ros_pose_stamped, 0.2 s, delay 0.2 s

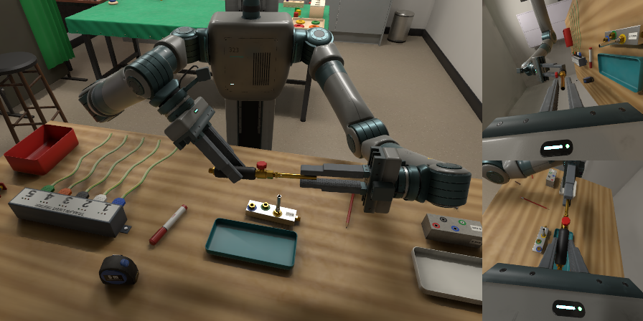R 730 -15 1002, 21 65 -73, 98 -16 14, 27. L 750 128 1011, -14 -99 -8, 13 6 -99, 20. Camera 1223 17 1435, -77 -4 -63, -4 100 0
right_pose: {position: {x: 0.7297, y: -0.0155, z: 1.0020}, orientation: {x: -0.692, y: -0.623, z: -0.316, w: 0.183}}
right_gripper: {position: 0.0272}
left_pose: {position: {x: 0.7498, y: 0.1280, z: 1.0107}, orientation: {x: -0.096, y: -0.727, z: 0.679, w: 0.006}}
left_gripper: {position: 0.0196}

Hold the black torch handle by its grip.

right_pose: {position: {x: 0.7294, y: -0.0152, z: 1.0025}, orientation: {x: -0.692, y: -0.622, z: -0.317, w: 0.183}}
right_gripper: {position: 0.0172}
left_pose: {position: {x: 0.7497, y: 0.1258, z: 1.0102}, orientation: {x: 0.198, y: -0.705, z: 0.623, w: 0.273}}
